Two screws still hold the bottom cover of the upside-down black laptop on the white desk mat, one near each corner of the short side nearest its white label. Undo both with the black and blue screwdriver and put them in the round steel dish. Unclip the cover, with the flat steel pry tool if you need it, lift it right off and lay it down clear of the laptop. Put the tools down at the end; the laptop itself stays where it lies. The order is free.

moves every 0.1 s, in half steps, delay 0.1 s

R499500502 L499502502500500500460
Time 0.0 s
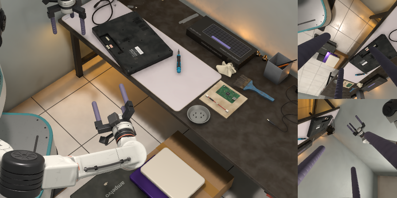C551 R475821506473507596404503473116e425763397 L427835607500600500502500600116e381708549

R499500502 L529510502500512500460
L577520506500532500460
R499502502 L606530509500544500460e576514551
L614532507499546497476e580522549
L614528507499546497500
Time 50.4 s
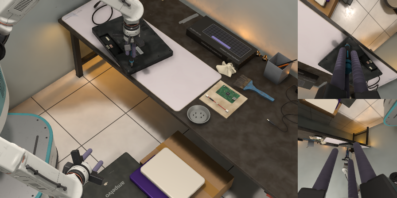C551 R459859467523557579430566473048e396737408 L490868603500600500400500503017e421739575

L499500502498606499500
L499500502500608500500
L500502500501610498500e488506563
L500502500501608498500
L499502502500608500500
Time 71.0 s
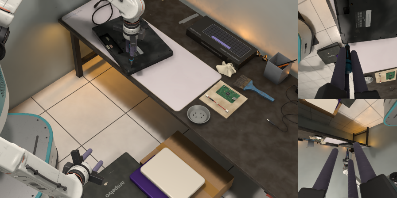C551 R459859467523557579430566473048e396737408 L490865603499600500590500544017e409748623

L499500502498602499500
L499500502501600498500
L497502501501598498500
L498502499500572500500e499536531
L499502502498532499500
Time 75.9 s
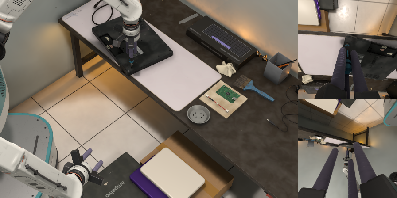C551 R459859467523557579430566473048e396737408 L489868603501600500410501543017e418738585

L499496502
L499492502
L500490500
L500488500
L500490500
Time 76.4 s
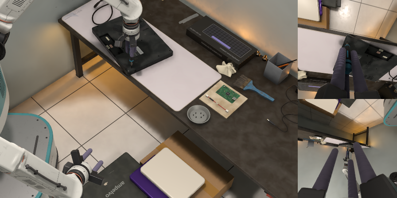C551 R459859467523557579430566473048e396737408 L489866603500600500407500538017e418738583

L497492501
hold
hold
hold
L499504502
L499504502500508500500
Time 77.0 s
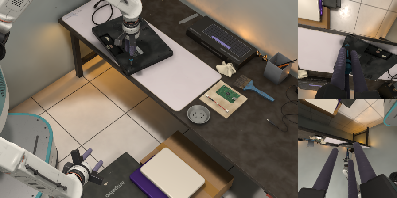C551 R459858467523557579430566473048e396737408 L489864603500600500407500538017e417737583

L499504502500544500500
L499502502500584500500
L499502502500602500500e491506566
L500502500500604500500
L499500502500604500500
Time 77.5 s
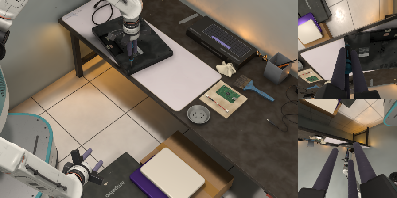C551 R459858467523557579430566473048e396737408 L489865603500600500456500590017e414738596

L499500502500604500500
L499502502498604499500
L499502502498604499500
L497502501500604500500e490532567
L498502499500604500500
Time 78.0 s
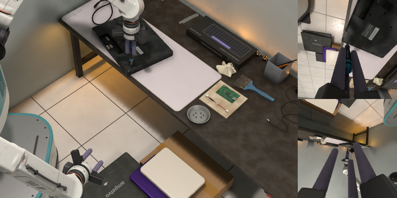C551 R459859467523557579430566473048e396737408 L490865603500600500543500590017e411741610

L499502502500604500500
L499502502498604499500
L498502499498604499500
L500502500501604498500e495546552
L499502502501602498500
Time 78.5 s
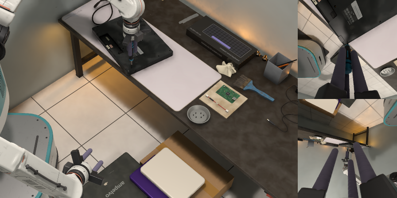C551 R459858467523557579430566473048e396737408 L490865602500600500600500502017e407754630

L497502501500596500500
L497500501500562500500
hold
hold
hold
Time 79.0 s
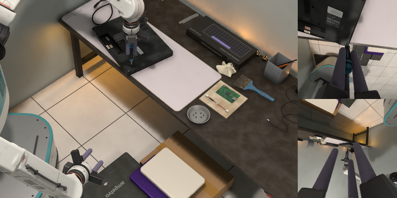C551 R459859467523557579430566473048e396737408 L489865603500600500590500457017e406759636

hold
L500508500
L500514500
L500516500
L500512500
L499510502
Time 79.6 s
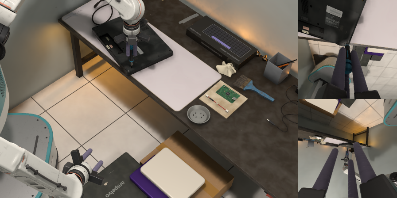C551 R459859467523557579430566473048e396737408 L490867602500600500590500457017e407760635

L497508501
hold
hold
L499506502497502501500
hold
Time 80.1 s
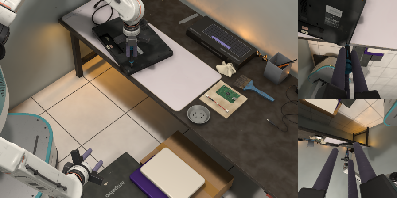C551 R459859467523557579430566473048e396737408 L490868602500600500590500457017e408760635

hold
hold
L497502501
L497500501
hold
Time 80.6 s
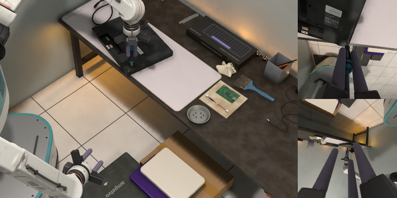C551 R459859467523557579430566473048e396737408 L490868602500600500590500457017e408761636

L497502501
L499504502
hold
hold
hold
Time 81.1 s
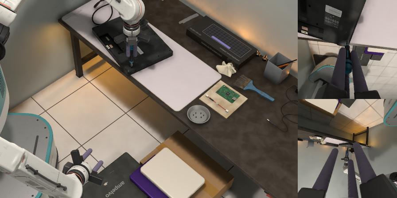C551 R459859467523557579430566473048e396737408 L490868602500600499590500457017e407761636

L497502501
L499500502
hold
L499504502
hold
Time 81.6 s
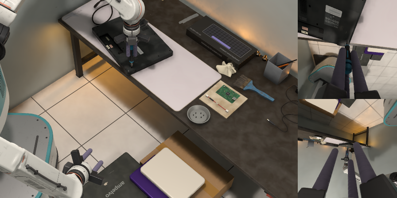C551 R459859467523557579430566473048e396737408 L490868603500600499590500457017e407761636

hold
hold
L497502501
L497498501
L499496502
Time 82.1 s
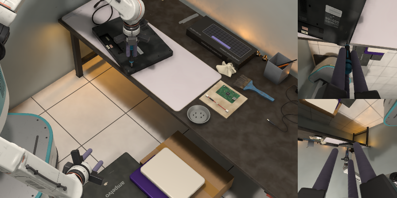C551 R459859467523557579430566473048e396737408 L490868602500600499590500457017e407761636

L499494502
L499492502
L499490502
L500490500
L500490500
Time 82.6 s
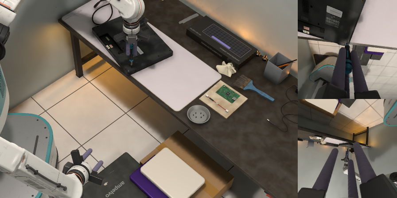C551 R459859467523557579430566473048e396737408 L490865603500600499590500457017e406760636

hold
hold
hold
L497508501
L497516501e509510501
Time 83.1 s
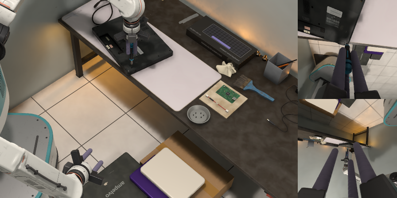C551 R459859467523557579430566473048e396737408 L490865602500600499590500457017e406759636

L498518503e509512501
L499512502e508508498
L499506502e508504498
L497504501e507502497
Le507502497
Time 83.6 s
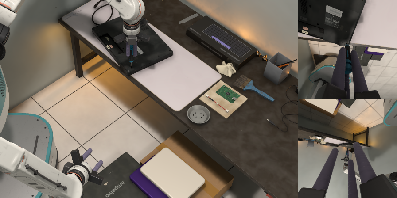C551 R459858467523557579430566473048e396737408 L490867603500600500590500457017e407761636

hold
L500502500
hold
hold
L499500502
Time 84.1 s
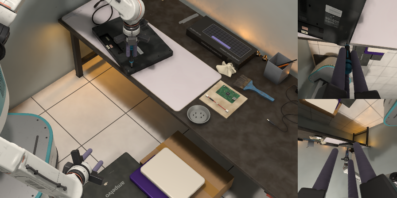C551 R459859467523557579430566473048e396737408 L490868602500600499590500457017e407761636

L501500503
hold
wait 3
L498502503
hold
L499502502
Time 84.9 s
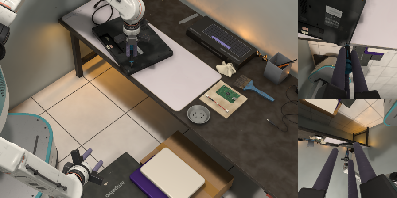C551 R459859467523557579430566473048e396737408 L490868603500600499590500457017e407761636

hold
hold
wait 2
L497500501
hold
L497504501
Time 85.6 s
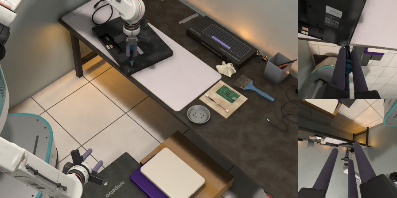C551 R459859467523557579430566473048e396737408 L490868603500600499590500457017e407761636

hold
hold
hold
hold
hold
L499504502
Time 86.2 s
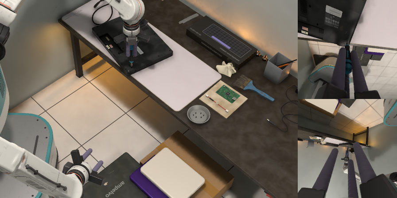C551 R459859467523557579430566473048e396737408 L490868603500600499590500457017e407761636

hold
hold
L500502500
hold
L499500502
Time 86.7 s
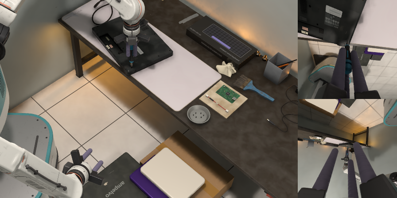C551 R459859467523557579430566473048e396737408 L490868603500600499590500457017e407761636

L499498502
L499496502
L500496500
hold
hold
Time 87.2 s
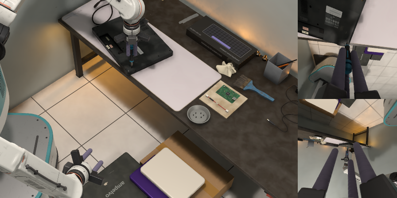C551 R459859467523557579430566473048e396737408 L490867603500600499590500457017e407761636

hold
L497504501
L497508501
L499508502
L499506502
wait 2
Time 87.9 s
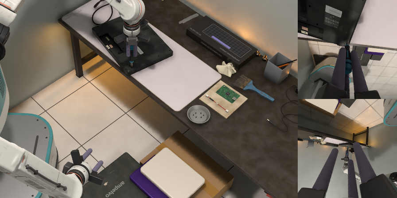C551 R459858467523557579430566473048e396737408 L490868603500600499590500457017e407761636

hold
L499504502500532500500
L499506502501566498500
L496506502501578498500e498536525
L496506502500580500500
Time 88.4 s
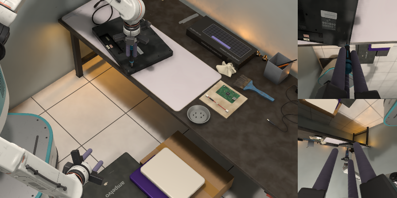C551 R459859467523557579430566473048e396737408 L490868603500600500572500431017e407765640

L496506502499580502500
L498506503500574500500
L498506503500546500500
L499506502500516500500
hold
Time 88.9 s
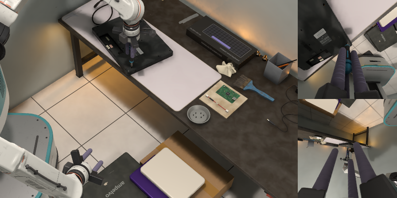C551 R459858467523557579430566473048e396737408 L490868603500600500524500403017e406771643

hold
L497506501500462500500e504494493
L497506501500424500500
L497506501500408500500
L499506502500404500500
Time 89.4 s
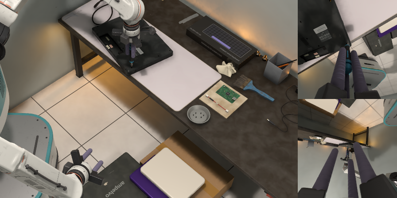C551 R459859467523557579430566473048e396737408 L490868603500600500548500412017e406769642

L499506502500404500500
L499506502500404500500e513466465
L498506503500402500500
L498506503500400500500
L499506502500400500500
